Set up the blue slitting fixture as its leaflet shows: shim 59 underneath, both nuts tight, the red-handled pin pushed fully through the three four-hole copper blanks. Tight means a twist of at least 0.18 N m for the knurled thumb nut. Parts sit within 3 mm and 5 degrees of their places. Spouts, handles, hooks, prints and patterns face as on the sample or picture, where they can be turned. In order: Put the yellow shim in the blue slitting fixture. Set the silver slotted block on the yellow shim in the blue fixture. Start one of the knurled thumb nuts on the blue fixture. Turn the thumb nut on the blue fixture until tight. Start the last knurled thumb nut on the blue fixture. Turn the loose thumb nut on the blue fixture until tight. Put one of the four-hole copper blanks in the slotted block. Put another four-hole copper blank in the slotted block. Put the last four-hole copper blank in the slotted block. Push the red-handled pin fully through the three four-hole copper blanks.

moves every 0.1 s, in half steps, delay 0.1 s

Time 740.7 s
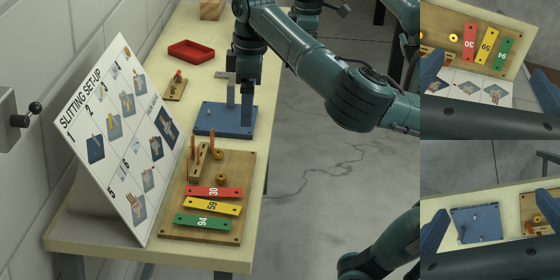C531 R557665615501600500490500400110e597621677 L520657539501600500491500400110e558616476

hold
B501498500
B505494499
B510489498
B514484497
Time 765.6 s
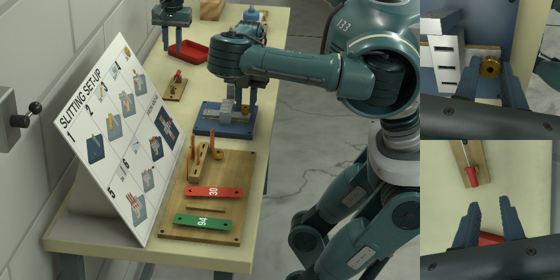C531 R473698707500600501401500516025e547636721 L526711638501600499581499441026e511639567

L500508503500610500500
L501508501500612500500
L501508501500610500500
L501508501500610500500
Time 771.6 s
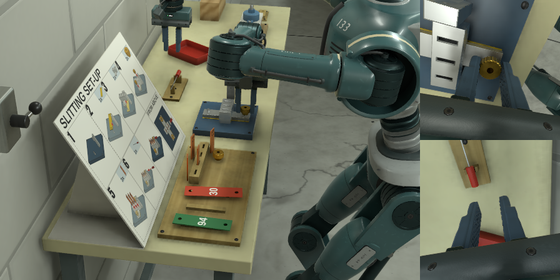C531 R473698707500600501401500516025e547636721 L526711638501600499595499469026e511640567

L500502503500610500500
L500502503500610500500
L501502501501610501500
L501502501500610500500e500498500
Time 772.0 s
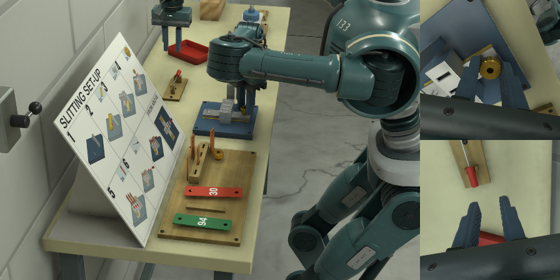C531 R473698707500600501401500516025e547636721 L526711638501600499531499405026e511641567

L501502501500610500500
L501502501500610500500
L501502501500610500500
L500502500500610500500
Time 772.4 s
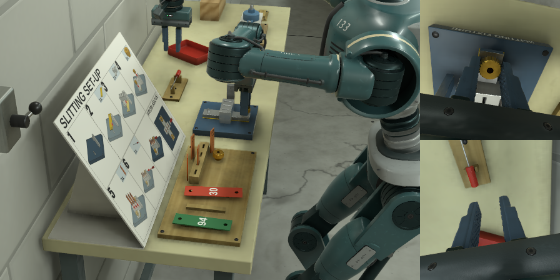C531 R473698707500600501401500516025e547636721 L526712638500600499450500413026e511641567

L500502500500610500500
L500502500500610500500
L500502500500608500500
L500502500500594500510
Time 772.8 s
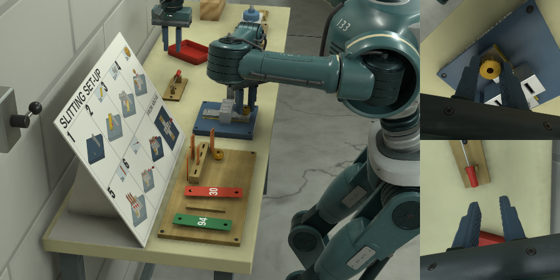C531 R473698707500600501401500516025e547636721 L526712639500600500405500469026e511642567

L500502500500518500506
L500500500500434500500e500494500
L500500500500396500500
L500500500500392500500
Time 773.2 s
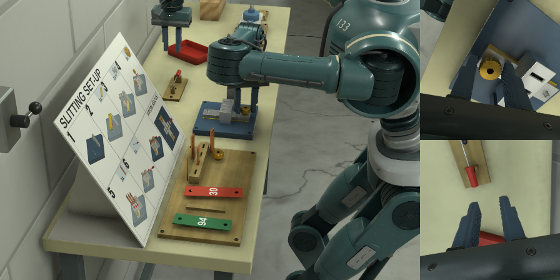C531 R473698707500600501401500516025e547636721 L526712639500600500407500463032e511641567

L500500500500392500500
L500500500500390500500
L500500500500390500500e500492497
L500500500500390500500
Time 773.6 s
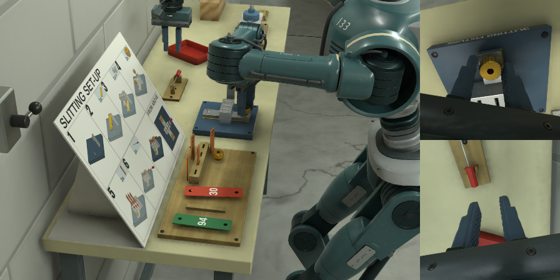C531 R473698707500600501401500516025e547636721 L526712639501600499465500406032e511641567

L500498500500392500500
L500500500500392500500
L500500500500390500500
L500500500501390501500
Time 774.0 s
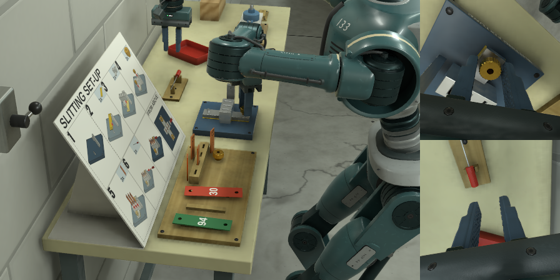C531 R473698707500600501401500516025e547636721 L526712638501600499546499411032e511640567

L500500500501392501500
L500500500501392499500e500492497
L500500500501390499500
L500500500500390500500
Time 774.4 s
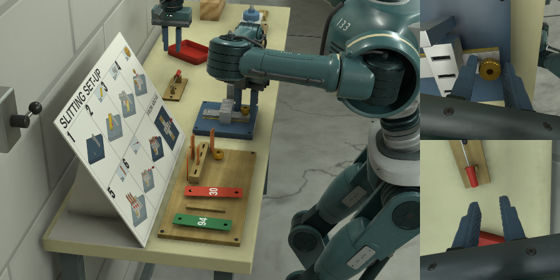C531 R473698707500600501401500516025e547636721 L526712639501600500597499474032e511639567

L500500500500392500500
L500500500500392500500
L500500500500390500500
L500500500500390500500
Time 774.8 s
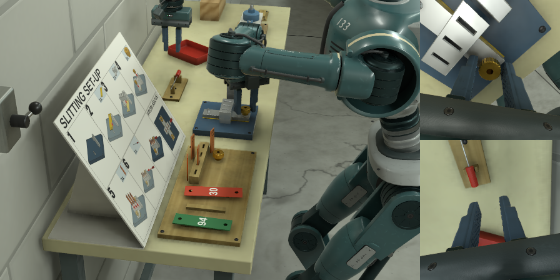C531 R473698707500600501401500516025e547636721 L526712638501600500584499554032e511639567

L500500500500392500500e501488501
L500500500500390500500
L500500500500390500500
L500500500500390500500
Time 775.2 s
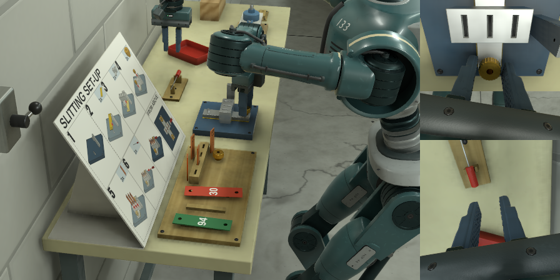C531 R473698707500600501401500516025e547636721 L526712638500600500506500600032e511637568

L500500500500392500500
L500500500501392499500
L500500500501390499500
L500500500500398500500e503486506
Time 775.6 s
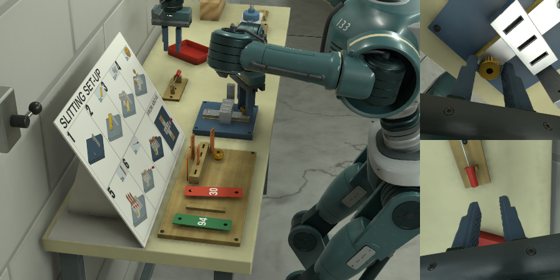C531 R473698707500600501401500516025e547636721 L526712639501600500438500579032e511636568

L500500500500438500500
L499500501500478500500
hold
hold
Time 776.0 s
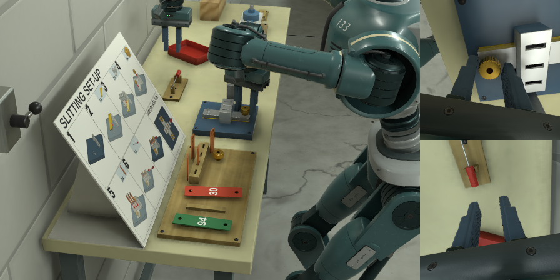C531 R473698707500600501401500516025e547636721 L526712639500600500413500549032e511634568

L501500499500548500488
L501500499500594500500
L500500500500608500500
L499500501500608500500
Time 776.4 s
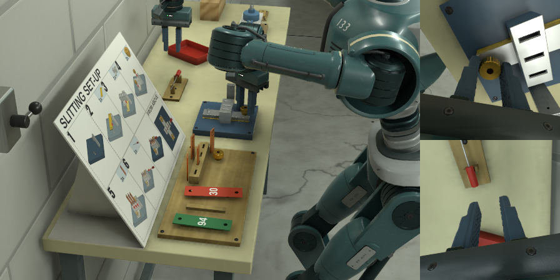C531 R473698707500600501401500516025e547636721 L526712638501600500452500588026e511636568

L499500501500610500500
L499500501500608500493
L499500501500610500504
L499500501500610500500
